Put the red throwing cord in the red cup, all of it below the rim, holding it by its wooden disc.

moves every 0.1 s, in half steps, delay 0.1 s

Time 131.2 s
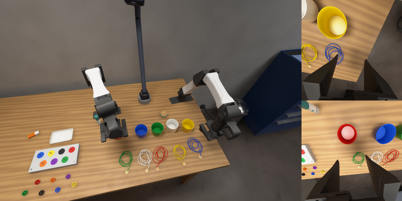C548 R454669348500600502597499525075 L588685361499600500597501526075

hold
L490500494498500501500
L475502484496500499500
L451502464489502497500
L425504444482504497500
L406504430478504496500
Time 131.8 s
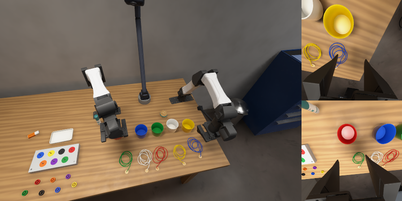C548 R454669348500600502597499525075 L581686357500600496597501524075

L403504425478504496497
L404506421478504494500
L405510418478504494493
L404512421476504494500
L400510422476504496493
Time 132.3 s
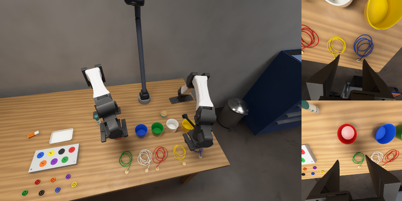C548 R454669348500600502597499525075 L557686340503597478598502520066

L397508420476504496500
L399508418476504494490
L397512420476504494500
L396516423476504494490
L397522427476504494500
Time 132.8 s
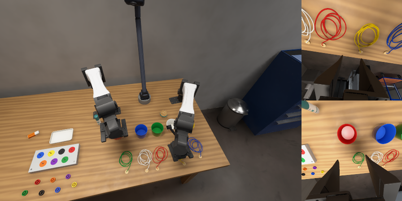C548 R454669348500600502597499525075 L533688321505591458599501516040

L399530428476504494500
L413542439480504495500
L436554455484504496500
L458556474
L477544485496500499500
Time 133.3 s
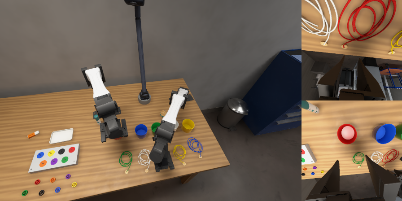C548 R454669348500600502597499525075 L514695307506582443599500511039

L489524491
hold
hold
hold
L498504499
L486504504497500505500
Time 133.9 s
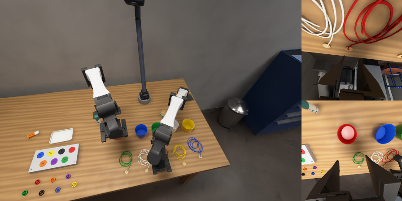C548 R454669348500600502597499525075 L512699306506581442599501511039

L475506507496500509500
L474512509498500509500
L476508504496500507500
L484502500
L487500499
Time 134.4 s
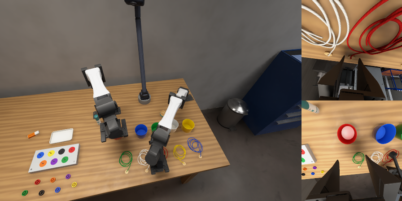C548 R454669348500600502597499525075 L509704308504582443599503511039

L490502501
hold
hold
L490500503497500503495
L491496505497500503474
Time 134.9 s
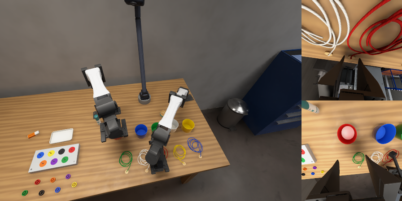C548 R454669348500600502597499525075 L509704308503581442599504511039

hold
hold
hold
hold
L499496502499498502490
hold
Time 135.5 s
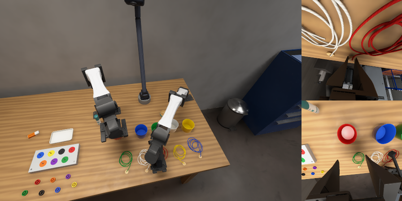C548 R454669348500600502597499525075 L508704308503580441599505511019

hold
L497500503500500500510
L499502502500498500508
hold
L499500502
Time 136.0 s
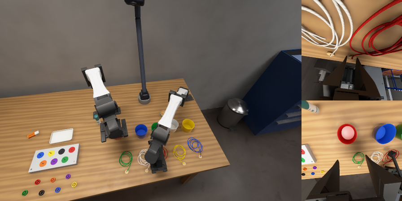C548 R454669348500600502597499525075 L508705308503580441599505511027

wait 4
L500500506
L499500511
hold
hold
L498490507499500502500
L497480503495500504500
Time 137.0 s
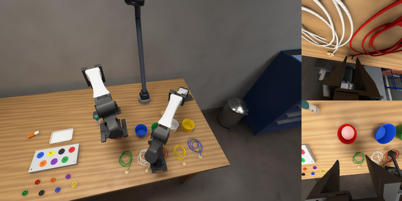C548 R454669348500600502597499525075 L508704308503580440599505511027

L497484505497500503500
L498490507499500502500
hold
hold
hold
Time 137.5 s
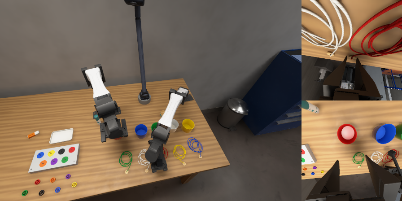C548 R454669348500600502597499525075 L508704308502579439599506511026

L498490507
L498492509501500502486
hold
hold
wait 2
L498492507501500502490
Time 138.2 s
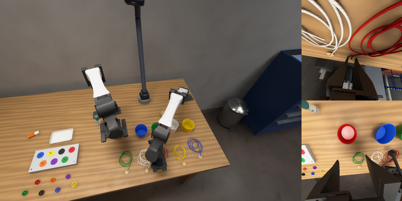C548 R454669348500600502597499525075 L508704309502579439599506511019

hold
hold
L498478507498500501500
L498460509496500501500
L501430512494502500500
R502500499 L506402515491506498500
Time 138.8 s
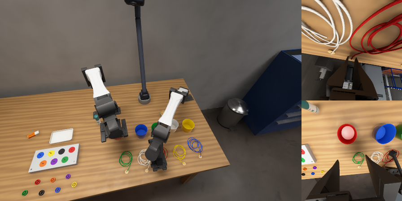C548 R454669348500600502597499525075 L508701309502578438599506511018

R512494497491500498500 L509382518489512497500
R525488493482498495500 L512370522487518497500
R542480488470496489500 L511370526487522497500
R550474486463498487500 L508378531487524497500
R552472486461498488500 L512390530487522497500
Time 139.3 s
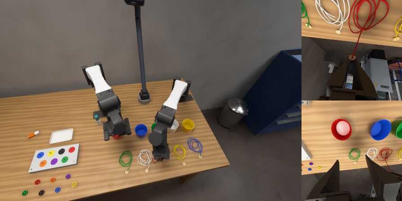C548 R460667347505599490596498527075 L511676313496573431600504499018

R552474486459498488500 L512398528487522499500
R555476487459498488500 L512402528487522499500
R555474487459498486500 L514406527487520499500
R554474485459498486500 L515400523484518500500
R552474486459498486500 L514392519480518503500
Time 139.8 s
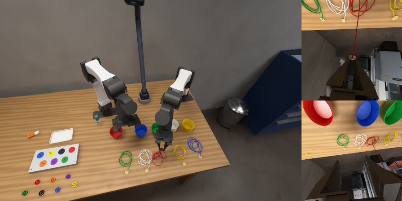C548 R473661343517590459595496531075 L512654318485565426598502482018

R552478486459498486500 L514382519474518505500
R553478488459498486500 L512378522473516507500
R555478487461500486500 L510374520470514510500
R555478487461500486500 L509376516468514511500
R553480488459498486500 L508372512464514512500
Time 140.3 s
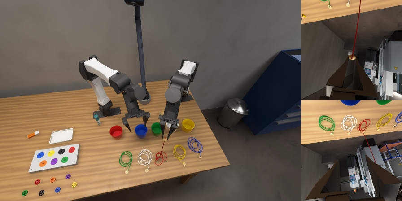C548 R487657340527570434594496535075 L514632322473551418595501469018

R551480490459498486500 L508368512462512512500
R551480490461498486500 L508360514459510515500
R551482488461498486500 L509356516457508518500
R547484489461498488500 L509354518453506519500
R543486492464498489500 L509356518453504519500
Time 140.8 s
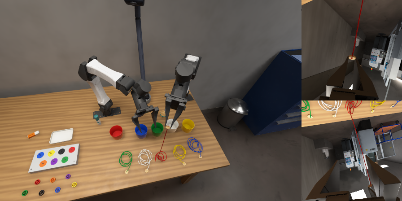C548 R500653337536542416592497538075 L515606324463524411592501462018

R540486493468498490500 L509364516455502518500
R537494492471498491500 L510376514457502518500
R535504492474498495500 L508382512457502518500
R533510493476500496500 L508382514457502518500
R529508494481500497500 L508388514457500518500
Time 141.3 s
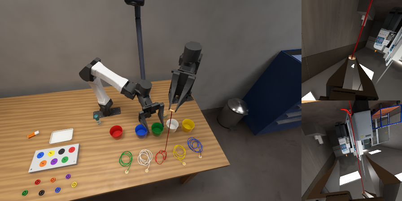C548 R510649335541516410591498541075 L516579325461488409592501461018

R526506495482500497500 L509390516457500518500
R522504496482500497500 L509394518457500518500
R516506498487500497500 L507408517463500516500
R512508497490500501500 L506428513471500514500
R506508498494500502500 L504450507478500510500
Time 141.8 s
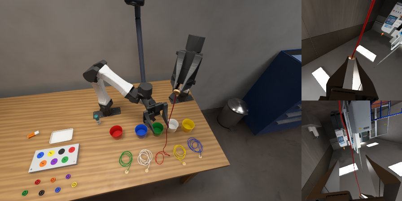C548 R516648334542502409591499542075 L517558327464457417592500460018

hold
L501492496
hold
hold
hold
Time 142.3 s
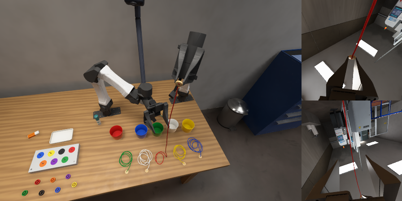C548 R516648334542500409591499542075 L518553329466450420592500460018

hold
hold
hold
hold
hold
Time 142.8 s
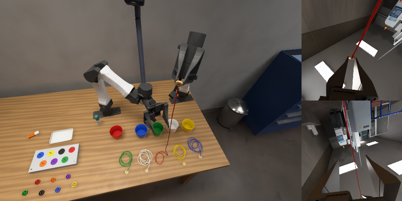C548 R516648334542500409591499542075 L518553329466450420592500460018

hold
hold
hold
hold
hold
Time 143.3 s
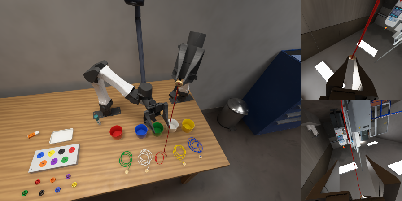C548 R516648334542500409591499542075 L518553329466450420592500460018

hold
hold
hold
hold
hold
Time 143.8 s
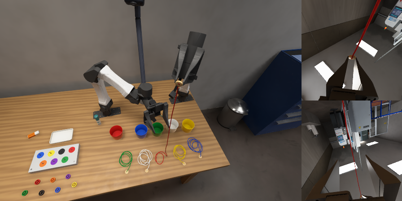C548 R516648334542500409591499542075 L518553329466450420592500460018

hold
hold
R508512485
R518510466 L500500494
R533506437497500505500 L512498499500498500500
R537492415492500508500 L529498507504494499500
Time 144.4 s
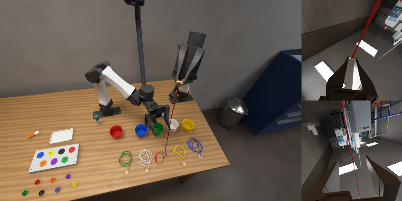C548 R518650330542501409591501542075 L518553329466450420592500461018

R532480412485500514500 L560494521508488498500
R522472428478500518500 L587486538510484497500
R506464453472500520500 L606478554508480498500
R493458473470502521500 L609478557506478498500
R483446484469502523500 L610480555506476498500
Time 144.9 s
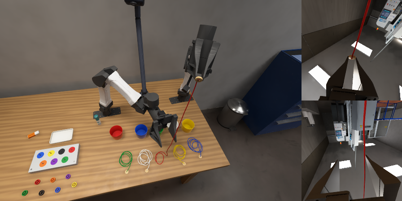C548 R522645315541493409590520539075 L535552334474456414596500471018

R482438488469502523500 L611486549506474498500
R482426495469504523500 L610488545504472499500
R484408500469504523500 L611486549502470499500
R490388503471504522500 L612486552500470500500
R495376505473506524500 L610488555500468500500
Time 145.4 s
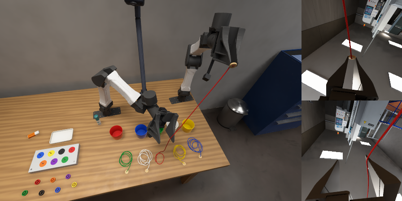C548 R519634313541483411583549528075 L561548344494459409600500493018

R500372508478506527500 L605488552498468501500
R506374513481506528500 L601490549498466501500
R506374515481506530500 L598492546498466501500
R502372514481508530500 L591492544498468501500
R497374513483510529500 L579492540498472501500
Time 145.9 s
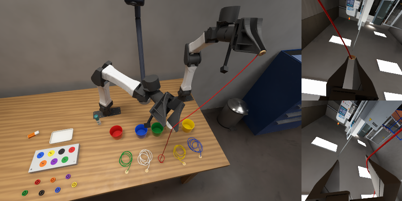C548 R520607314542478412569571515075 L585544356517456412598500519018

R497380511484510531500 L569492539498474499500
R494392514486510533500 L550490540496478499500
R488398516488510532500 L536488542496482499500
R476398519488512532500 L520484542496488499500
R465396524488512530500 L509486539496492499500
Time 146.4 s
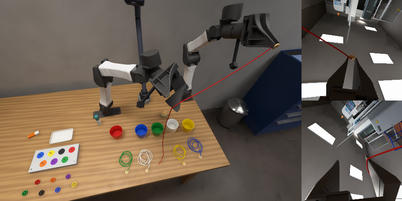C548 R517577318542476412550587500075 L598542363531454417594500535018

R452402530488512526500 L490486538496498499500
R442410532490512524500 L476488540496502499500
R431428535493512519500 L458492536498508499500
R421448538495512514500 L442498530500516500500
R412472543497510511500 L428502524502524501500
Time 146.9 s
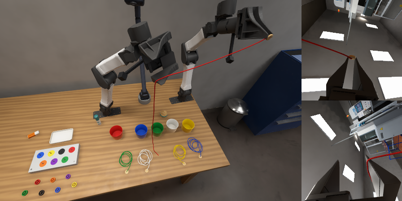C548 R503555325539475411532594488075 L592538371528451418595500532018

R397480549498510507500 L418508520504528501500
R388486551499510502500 L410510518502534501500
R384486553499510498500 L410508520502536499500
R389490549499510498500 L415504521500536500500
R398494544499510498500 L420502520500534500500
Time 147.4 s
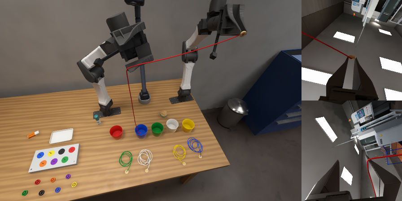C548 R481552335534476409528595485075 L572539376506451413600500507018

R414500536501510502500 L428504516500532500500
R429504530501510502500 L435504512500530500500
R441506527 L440504508500528500500
R446506523501506504500 L449502510500524500500
R452502521 L454500513500524500500
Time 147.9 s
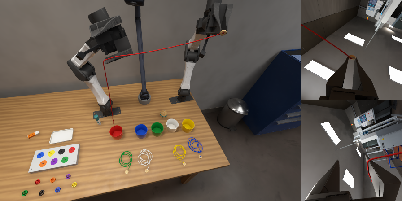C548 R463551343529475407528595484075 L558539378488451414599500486018

R461502517501504502500 L461498517498520501500
R472502512 L471498516498514501500
R482504509 L481498514499510502500
hold
L495498505498504501500
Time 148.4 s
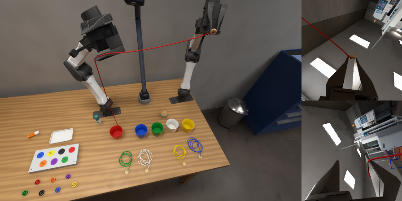C548 R456551346528475407528594483075 L551539380479451416597500476018

hold
hold
hold
hold
hold
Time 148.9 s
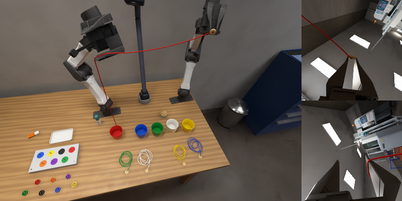C548 R456551346528475407528594483075 L551540380478451416597500475018

hold
hold
hold
hold
hold
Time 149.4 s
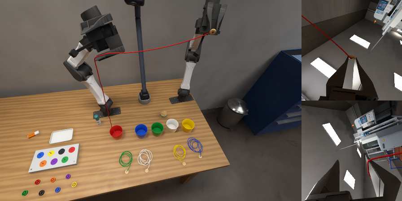C548 R456551346528475407528594483075 L551540380478451416597500475018

hold
hold
hold
hold
hold
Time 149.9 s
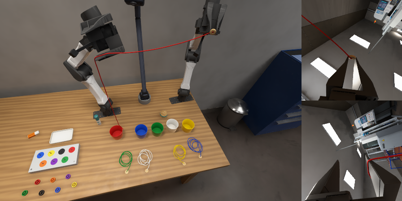C548 R456551346528475407528594483075 L551540380478451416597500475018

hold
hold
hold
hold
hold
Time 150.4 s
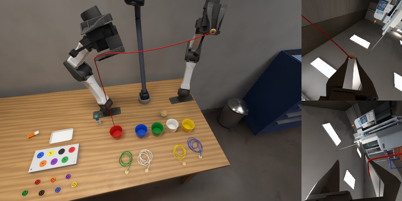C548 R456551346528475407528594483075 L551540380478451416597500475018

hold
hold
hold
hold
hold
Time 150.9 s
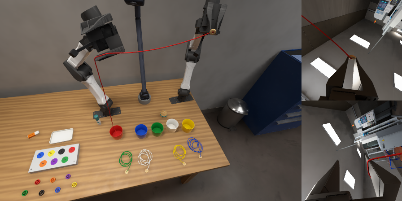C548 R456551346528475407528594483075 L551540380478451416597500475018

hold
hold
hold
hold
hold
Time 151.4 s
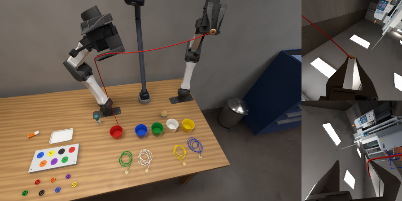C548 R456551346528475407528594483075 L551540380478451416597500475018

hold
hold
hold
hold
hold
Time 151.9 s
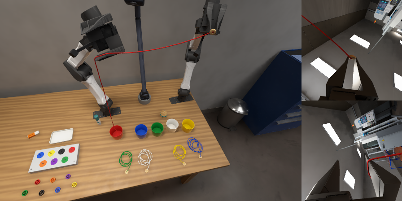C548 R456551346528475407528594483075 L551540380478451416597500475018

hold
hold
hold
hold
hold
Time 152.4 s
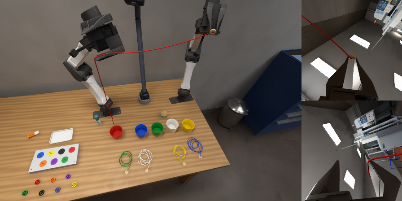C548 R456551346528475407528594483075 L551540380478451416597500475018

hold
hold
hold
R494504502 L496496507
R486504510 L489496513497508503500
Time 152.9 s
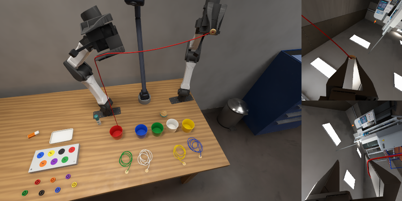C548 R456551346528475407528594483075 L551540380478451416597500475018

R478506518 L484498523494512502500
R473512524 L480502526492514502500
R475518521 L480508526495514504500
R483530515499502498500 L484518517499510502500
R489544507501502496500 L488528509504506499500
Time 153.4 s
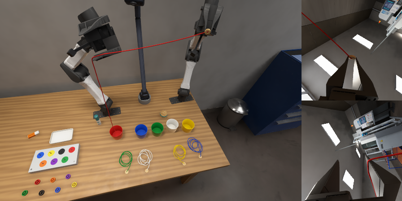C548 R452554350528476407527595484075 L547541384472449419595500468018

R492558502501502496500 L490536503508506498500
R492566500502502493500 L492540500509504495500
R492570500502500491500 L490544501513504494500
R492570500503500489500 L491546498513504494500
R494576500503500489500 L489546497515504494500
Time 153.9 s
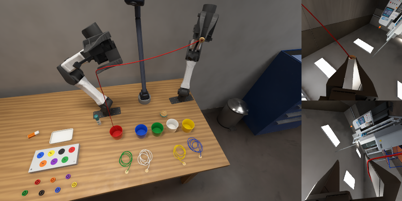C548 R451569350528476407531594485075 L545550384469455416594501465018

R493578498505500486500 L484546496517506493500
R491586496506498484500 L482542495516506491500
R491592496505498482500 L477540492518508491500
R491600496507496479500 L468534490518510491500
R489606497507494473500 L461520494514514492500
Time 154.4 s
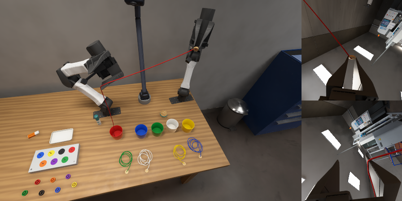C548 R450589350526477406541591489075 L541559382463468413592501460018

R488612495510494468500 L447508488507516494500
R488614493511492466500 L435500483501520496500
R488610493515492463500 L421488482498522499500
R488602493515492463500 L414472482492522502500
R490592492517490464500 L400466484491524505500
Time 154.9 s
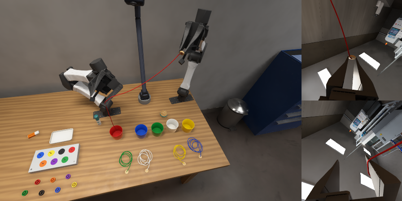C548 R446615348525479405565576500075 L526560379448473419584501445018

R492588492518490466500 L394464485489524507500
R492580492518492468500 L392460490488524508500
R494576491519492470500 L393460488488522508500
R496568493519494470500 L393466488490518509500
R498564494521494469500 L387472487489518511500
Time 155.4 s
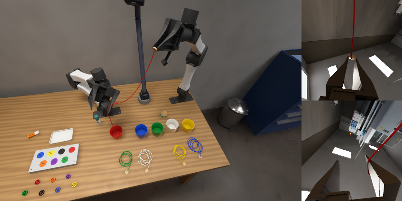C548 R443632346524483404584553512075 L499554375433465434570500429018

R505560496519494472500 L384482484487516514500
R512556497519494472500 L385490480487514514500
R521554501519494472500 L385496480486512516500
R524550504519494472500 L387498481485512521500
R526544505520496474500 L391502480482510526500
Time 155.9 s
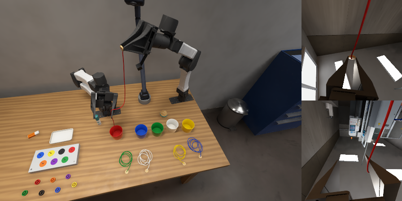C548 R446643346525490404594527521075 L471552371430452447560500420018

R526538505520498476500 L399504480479508531500
R521532502519498478500 L412504483480506532500
R513526501516500483500 L427502485481504530500
R507518502513500486500 L445502488489504520500
R502512499509502489500 L458500491
